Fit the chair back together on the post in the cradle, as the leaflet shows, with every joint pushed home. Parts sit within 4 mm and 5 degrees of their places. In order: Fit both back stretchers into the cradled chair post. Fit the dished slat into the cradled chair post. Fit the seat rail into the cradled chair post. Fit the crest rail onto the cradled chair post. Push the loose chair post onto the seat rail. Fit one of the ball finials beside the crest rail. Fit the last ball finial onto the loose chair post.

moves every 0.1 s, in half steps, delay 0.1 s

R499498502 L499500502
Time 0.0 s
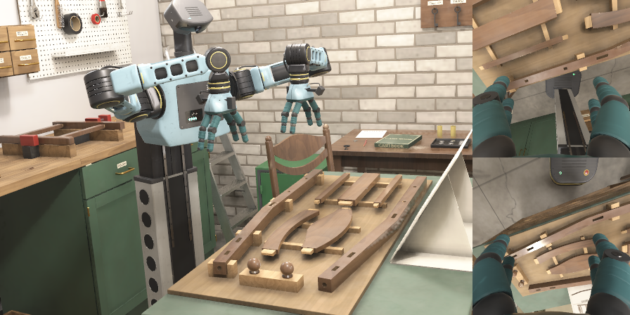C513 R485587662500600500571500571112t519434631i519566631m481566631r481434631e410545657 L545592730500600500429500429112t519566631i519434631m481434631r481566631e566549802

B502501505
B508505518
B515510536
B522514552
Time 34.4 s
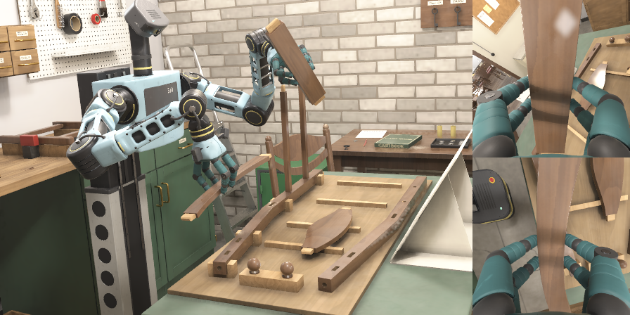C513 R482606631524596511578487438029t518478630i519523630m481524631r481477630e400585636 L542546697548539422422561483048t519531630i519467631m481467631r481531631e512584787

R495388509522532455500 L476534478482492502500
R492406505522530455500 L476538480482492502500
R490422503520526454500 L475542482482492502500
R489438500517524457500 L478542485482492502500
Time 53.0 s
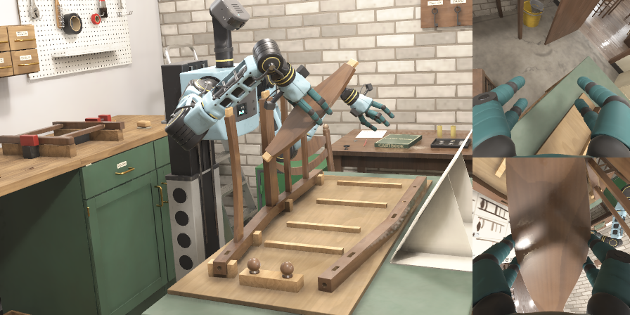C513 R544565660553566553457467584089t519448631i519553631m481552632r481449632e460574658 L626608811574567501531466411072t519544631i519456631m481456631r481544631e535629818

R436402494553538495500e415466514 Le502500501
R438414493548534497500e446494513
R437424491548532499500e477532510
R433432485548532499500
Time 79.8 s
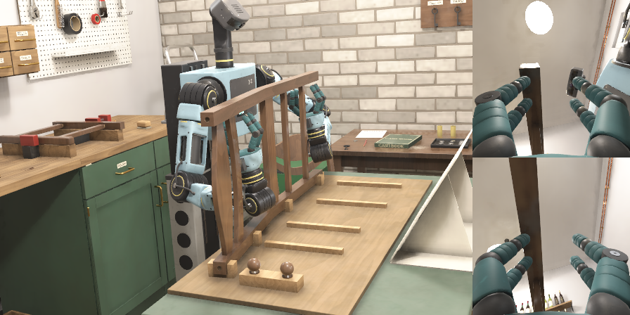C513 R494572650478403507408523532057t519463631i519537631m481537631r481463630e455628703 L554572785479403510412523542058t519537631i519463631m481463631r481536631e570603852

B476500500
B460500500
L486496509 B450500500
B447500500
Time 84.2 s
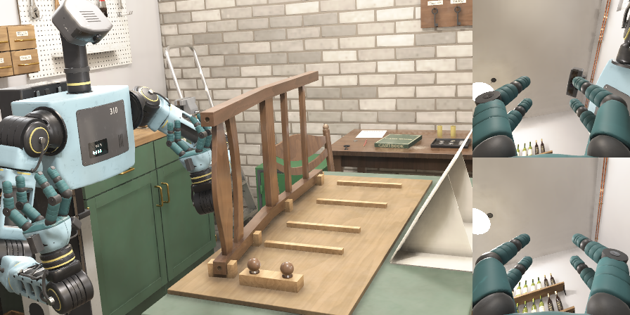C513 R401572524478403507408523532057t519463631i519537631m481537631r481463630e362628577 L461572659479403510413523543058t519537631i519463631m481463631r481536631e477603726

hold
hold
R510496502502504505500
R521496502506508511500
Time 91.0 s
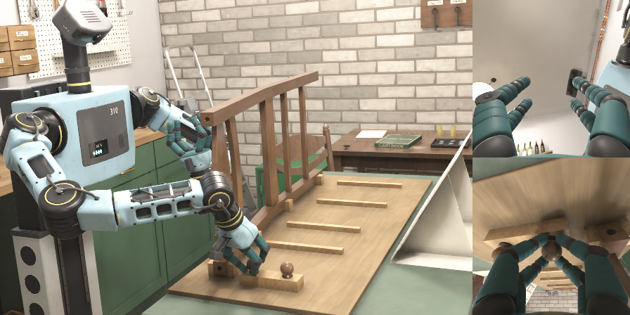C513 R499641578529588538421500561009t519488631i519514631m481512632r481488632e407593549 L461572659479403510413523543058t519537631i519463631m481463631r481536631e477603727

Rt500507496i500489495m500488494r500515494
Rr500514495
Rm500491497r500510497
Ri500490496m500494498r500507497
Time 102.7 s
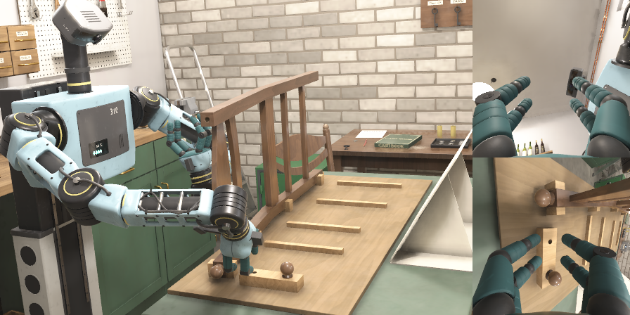C513 R496633569509574566524434571028t519478631i519522631m481522631r481478631e417588555 L461572659479403510413523543058t519537631i519463631m481463631r481536631e477603727

R534488500474454458500
R535488503474454458500
R535488503472454457500e520478510
R535490503471452459500e519476512
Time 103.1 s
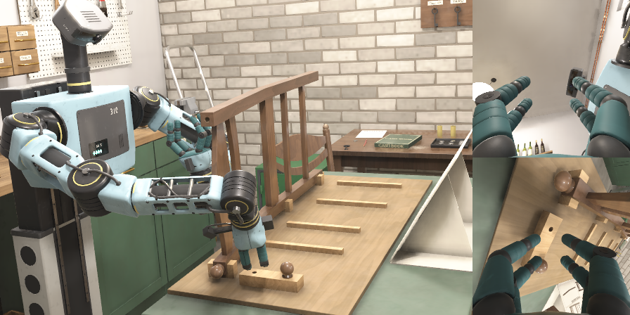C513 R502632568511581557488444582028t519478631i519522631m481522631r481478631e421585557 L461572659479403510413523543058t519537631i519463631m481463631r481536631e477603727

R535490503473452459500
R535490503474452458500
R535490503474452458500
R535490503474454458500
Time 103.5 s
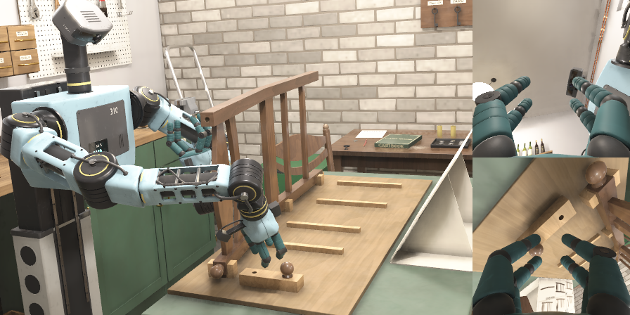C513 R508631568516586548453464581028t519478631i519522631m481522631r481478631e424582559 L461572659479403510413523543058t519537631i519463631m481463631r481536631e477603727

R535492505475456460500
R532494506476458463500
R526496506481468471500
R517496505486476480500
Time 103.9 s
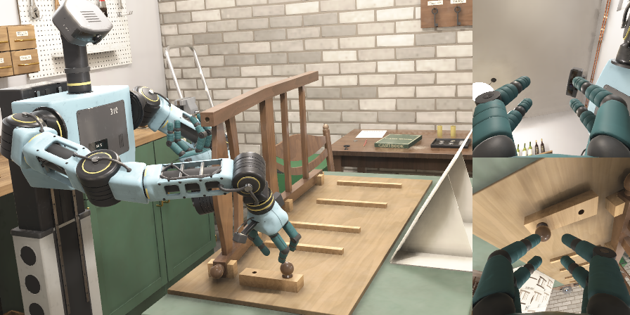C513 R515629569525588541428489568028t519478631i519522631m481522631r481478631e425581560 L461572659479403510413523543058t519537631i519463631m481463631r481536631e477603727

hold
hold
hold
hold
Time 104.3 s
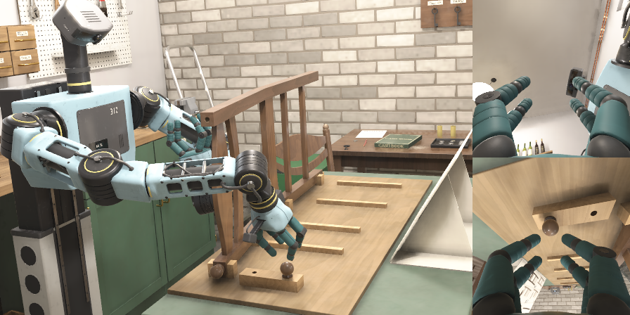C513 R517629569528588538420499560028t519478631i519522631m481522631r481478631e426581561 L461572659479403510413523543058t519537631i519463631m481463631r481536631e477603727

hold
hold
R496498500
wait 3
R496514500
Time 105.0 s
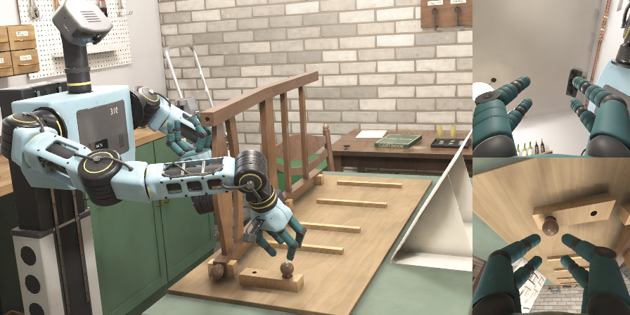C513 R517629569529588538420499561028t519478631i519522631m481522631r481478631e426581561 L461572659479403510413523543058t519537631i519463631m481463631r481536631e477603727

R496530500499500497500
R495548502
R496554500t500505500i500495500m500495500r500505500
R497548501
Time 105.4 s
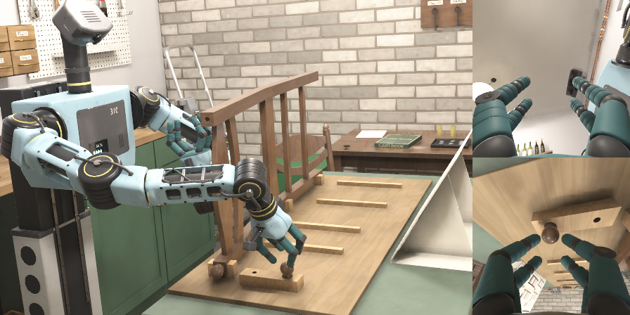C513 R517634569529588538420500561028t519478631i519522631m481522631r481478631e425583561 L461572659479403510413523543058t519537631i519463631m481463631r481536631e477603727

R497536501t500505500i500495500m500495500r500505500
R497520501t500505500i500495500m500495500r500505500
Rt500505500i500495500m500495500r500505500
Rt500505500i500495500m500495500r500505500
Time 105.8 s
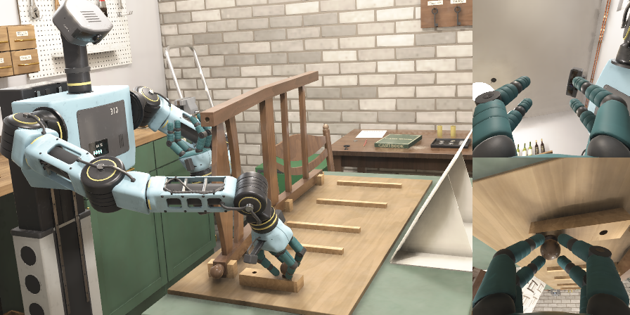C513 R517640569529588538420500560015t519484631i519516631m481516631r481484631e426585563 L461572659479403510413523543058t519537631i519463631m481463631r481536631e477603727

Rt500505500i500495500m500495500r500505500
Rt500505500i500495500m500495500r500502500
Rt500500499i500495500m500500499r500499500
Rt500504498i500495498m500494497r500506497
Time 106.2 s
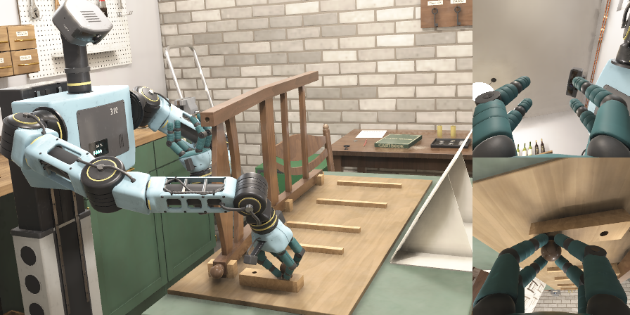C513 R517641569530588538420501561006t519489632i519512631m481513632r481487632e426585563 L461572659479403510413523543058t519537631i519463631m481463631r481536631e477603727

Rt500507497i500490495m500488495r500512495
Rt500508497i500490495m500488495r500513495
hold
hold
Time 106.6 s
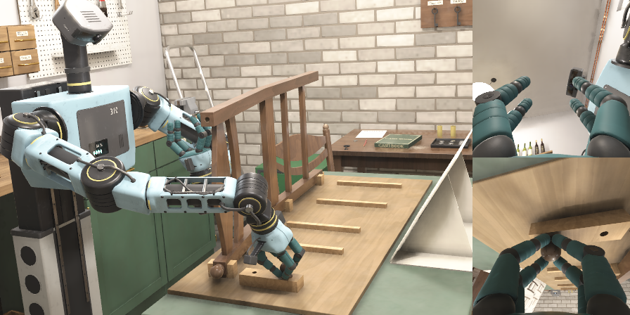C513 R517641569529588538420501561001t519491630i519509630m481510630r481489630e426586563 L461572659479403510413523543058t519537631i519463631m481463631r481536631e477603727

R497490503
R497482503
R496466500
R496454500
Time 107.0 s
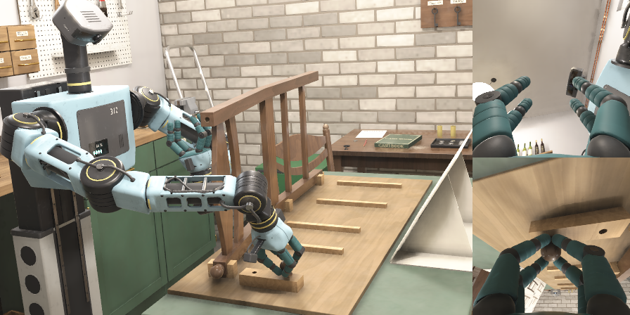C513 R517640569530588538420501561001t519492630i519509630m481510630r481489630e426585563 L461572659479403510413523543058t519537631i519463631m481463631r481536631e477603727

R496440500502500501500
R495434502503502503500
R490432503507510509500
R484434502511518515500
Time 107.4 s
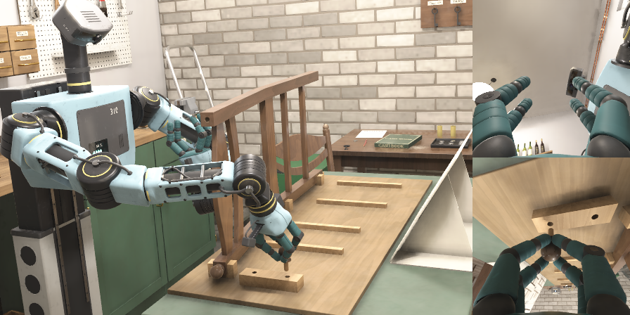C513 R517630569529588538421499561000t519492630i519509630m481510630r481489630e425583561 L461572659479403510413523543058t519537631i519463631m481463631r481536631e477603727

R475436503518528524500
R467440502523536530500t499505498i500491495m500489495r500512495
R464440503527542536500t499506497i500489494m500487494r500513494e499472491
R463440503528544539500t499507497i500488494m500486494r500515494e499472491
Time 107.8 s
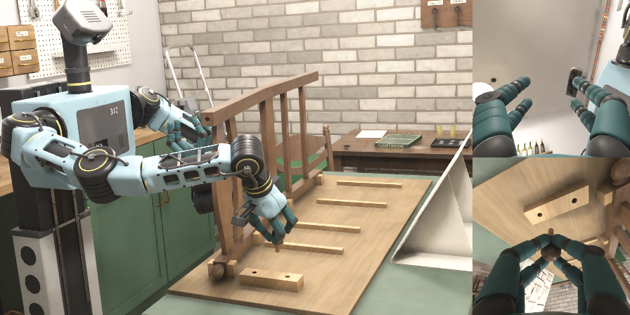C513 R513619569524587543433483573000t519492630i519508630m481510630r481489630e425579559 L461572659479403510413523543058t519537631i519463631m481463631r481536631e477603727

R463442503530544539500i500487494m500485493r500515493e499472491
R463442503530544539500t499507497
R462442504530546539500
R462442504530546539500
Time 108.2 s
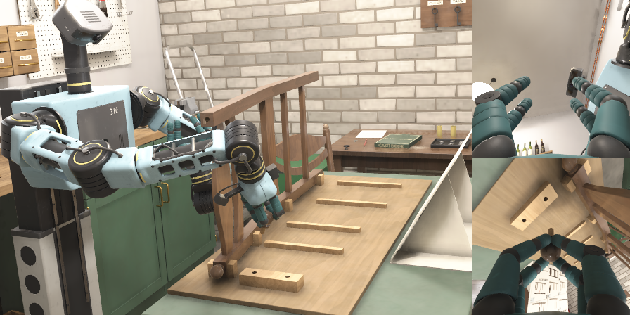C513 R508610570517584551460458582000t519493629i519508629m481509630r481489630e423575556 L461572659479403510413523543058t519537631i519463631m481463631r481536631e477603727

R460444504530544538500
R460446504530544538500
R462446504529542537500
R464446505529542537500
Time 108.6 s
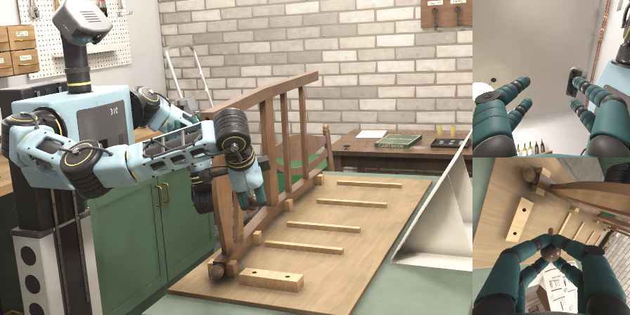C513 R501600570515578561493440579000t519493629i519508629m481509630r481489630e420574553 L461572659479403510413523543058t519537631i519463631m481463631r481536631e477603727

R463446503529542537500
R463446503529542537500
R463446503529542537500
R464446505529542537500
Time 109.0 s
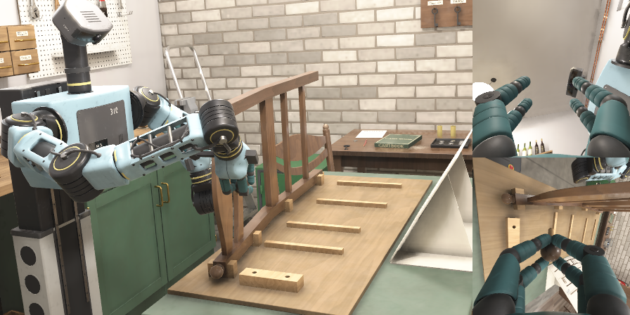C513 R496592571515572568521431569000t519493629i519508629m481509630r481489630e416575549 L461572659479403510413523543058t519537631i519463631m481463631r481536631e477603727

R464448505529542537500
R464448505529542537500
R464448503529542537500
R463448503529540535500e458502475
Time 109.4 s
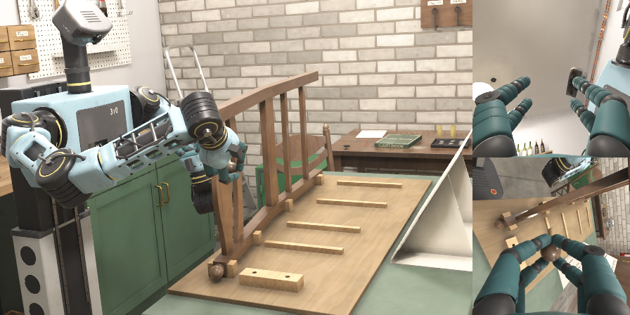C513 R490583572519563575554430546000t519493629i519508629m481509630r481489630e411576545 L461572659479403510413523543058t519537631i519463631m481463631r481536631e477603727

R462446504527540534500
R462446504527542534500
R464446505527542536500
R464448505529542537500
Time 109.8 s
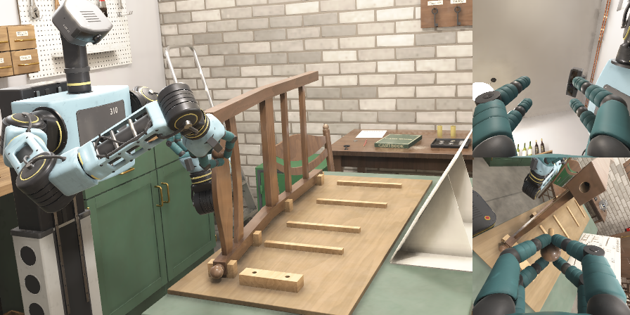C513 R484574572526556579576438519000t519493629i519508629m481509630r481489630e403577540 L461572659479403510413523543058t519537631i519463631m481463631r481536631e477603727

R464446505529542537500
R464448505529540535500
R464448505527538534500
R468454505524536531500
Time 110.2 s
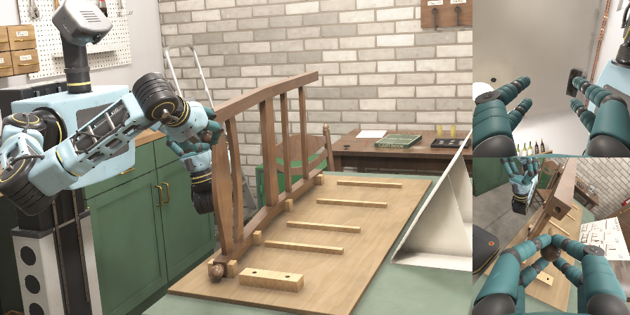C513 R479565573534549580588454490000t519493629i519508629m481509630r481489630e395576537 L461572659479403510413523543058t519537631i519463631m481463631r481536631e477603727

R474462505518528524500
R481472504515520517500
R488484504509512510500
Rt499504499i500493497m500491496r500510496
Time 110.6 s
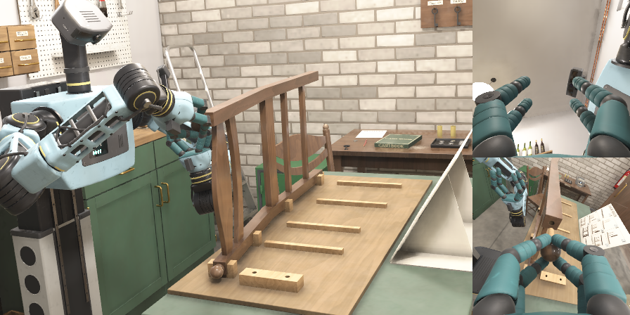C513 R475559573541546579591469471000t519493629i519508629m481509630r481489630e389575535 L461572659479403510413523543058t519537631i519463631m481463631r481536631e477603727

hold
hold
Ri500492497m500490496r500511496
hold
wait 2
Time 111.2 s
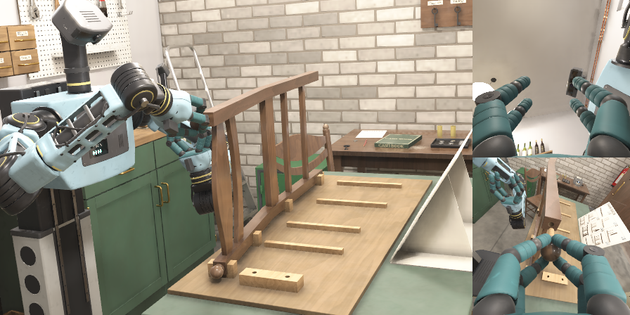C513 R475558573541545579591471469000t519493630i519508630m481510630r481489631e388575534 L461572659479403510413523543058t519537631i519463631m481463631r481536631e477603727

R501500503
hold
hold
hold
hold
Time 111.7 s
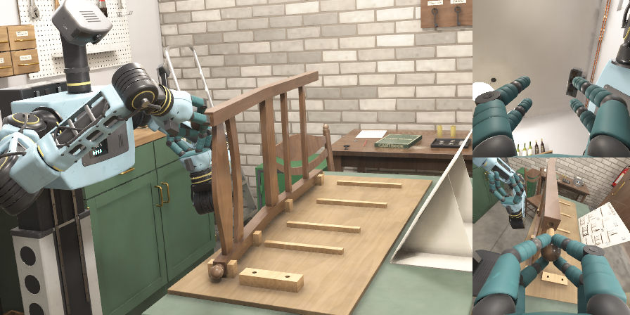C513 R475558573541545579591471469000t519493630i519508630m481510630r481489631e388575535 L461572659479403510413523543058t519537631i519463631m481463631r481536631e477603727

R498498506
R499498508500498500500
R499498513
R501498515
R502498516498498499500
R502498516
